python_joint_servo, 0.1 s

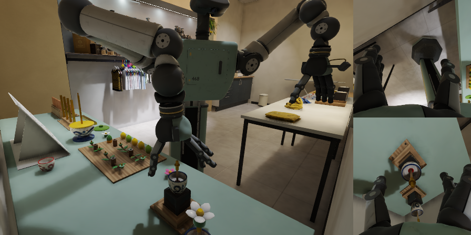R joints 117 46 -124 112 -65 15 70, 493 -232 150, -1 11 -99, 12 99 11, 123, tips 0 -71 147, 23 102 130, 0 70 148, -23 94 136. L joints -15 135 30 130 -64 37 -114, 400 296 306, 0 0 -100, 0 -100 0, 126, tips 0 76 145, 23 -74 147, 0 -74 147, -23 -74 147. Torso joints 664. Base. Camera 916 -348 412, -93 25 -27, 25 97 2
right.servo_j([2.044, 0.811, -2.156, 1.962, -1.139, 0.265, 1.230])
right.gripper.move(0.123)
right.move_thumb(0.000, -0.071, 0.147)
right.move_index(0.023, 0.102, 0.130)
right.move_middle(0.000, 0.070, 0.148)
right.move_ring(-0.023, 0.094, 0.136)
left.servo_j([-0.261, 2.359, 0.519, 2.260, -1.119, 0.644, -1.982])
left.gripper.move(0.126)
left.move_thumb(0.000, 0.076, 0.145)
left.move_index(0.023, -0.074, 0.147)
left.move_middle(0.000, -0.074, 0.147)
left.move_ring(-0.023, -0.074, 0.147)
torso.move(0.664)
base.move(0.000, 0.000, 0.000)

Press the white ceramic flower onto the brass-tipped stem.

right.servo_j([2.047, 0.812, -2.155, 1.962, -1.141, 0.267, 1.230])
right.gripper.move(0.126)
right.move_thumb(0.000, -0.074, 0.145)
right.move_index(0.023, 0.102, 0.129)
right.move_middle(0.000, 0.071, 0.147)
right.move_ring(-0.023, 0.102, 0.129)
